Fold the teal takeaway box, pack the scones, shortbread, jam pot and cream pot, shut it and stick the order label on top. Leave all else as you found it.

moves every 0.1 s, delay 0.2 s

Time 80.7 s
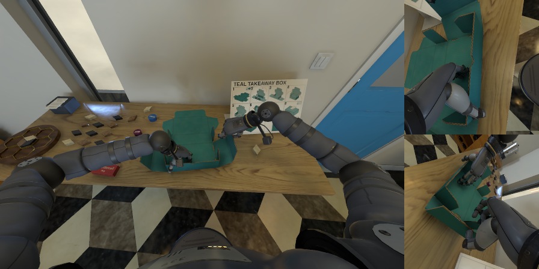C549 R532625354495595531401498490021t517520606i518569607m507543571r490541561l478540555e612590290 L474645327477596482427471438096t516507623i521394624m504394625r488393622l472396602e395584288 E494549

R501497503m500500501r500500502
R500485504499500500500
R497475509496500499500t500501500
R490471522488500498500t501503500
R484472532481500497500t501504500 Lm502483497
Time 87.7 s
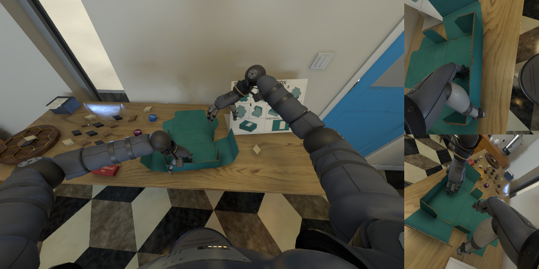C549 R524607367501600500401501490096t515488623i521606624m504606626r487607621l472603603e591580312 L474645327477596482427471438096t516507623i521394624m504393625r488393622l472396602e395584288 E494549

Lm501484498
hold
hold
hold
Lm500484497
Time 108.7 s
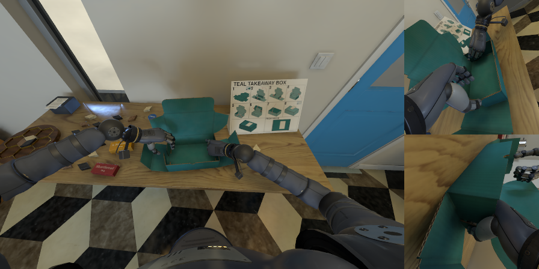C549 R517646355504565576400509498000t509537623i519549624m505550625r488551620l472588610e603612275 L459626336516598507410518460049t515485625i521421625m504421625r488419622l472418609e375577268 E494549

L519519505502508494500
L531505504503514490500e515516512
L533500497503518489500
L529500491502518490500
L522501489501514493500
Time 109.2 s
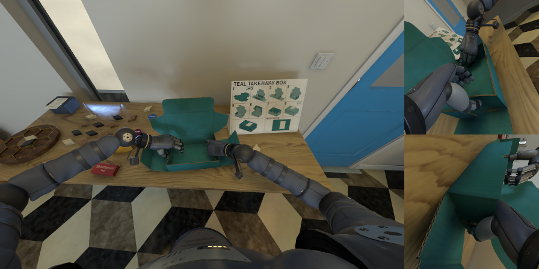C549 R517646355504565576400509498000t509537623i519549624m505550625r488551620l472588610e603612275 L470635336528596507407529476051t515486625i521420625m504421625r488420622l472418609e381586271 E494549

L515503489500510496500
L511504490500507498500
L509503492500505500500
L502502500499501501500
L493501510499496502500t501499499
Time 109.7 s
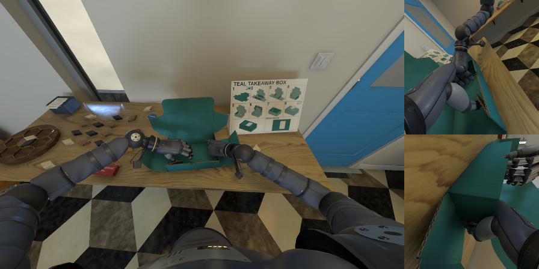C549 R517646355504565576400509498000t510537623i519549624m505550625r488551620l472588610e603612275 L479635329538593502407538497051t515486625i521420625m504421625r488420622l472418609e386592273 E494549

L482500520499488504500
L475499525499482506500
L473495520498482508500e484479495
L474489512498484508500e483474495
L480477505498489506500t500500501
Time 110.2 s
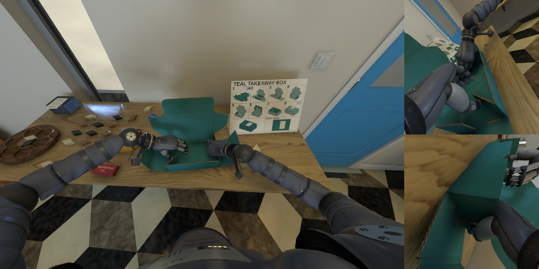C549 R517646355504565576400509498000t510537623i519549624m505550625r488551620l472588610e603612275 L471635336530595507407530479050t515485624i521420625m504421625r488420622l472418609e384589272 E494549

L483468501
L473469505500503499500
L458474512500509496500
L448479517501513493500
L445483519502514490500
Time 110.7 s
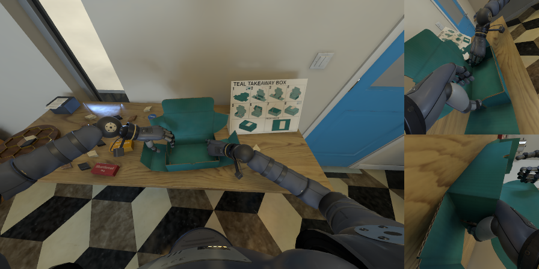C549 R517646355504565576400509498000t510537623i519549624m505550625r488551620l472588610e602612275 L457620338524597508408525470050t515486625i521420625m504421625r488420622l472418609e375577268 E494549

L444495515502512487500
L445508511502509484500e504510500
L454518505502505484500e505513500
L466522502501502486500e506513500
L483516501500500492500e504509501
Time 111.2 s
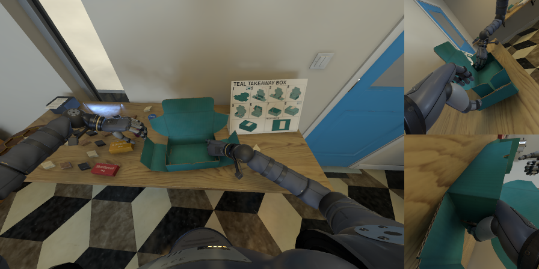C549 R517646355504565576400509498000t510537623i519549624m505550625r488551620l472588610e603612275 L428615343547588506413548491050t515485625i521420625m504421625r488420622l472418609e375579265 E494549

L496507503
hold
hold
hold
L500502503
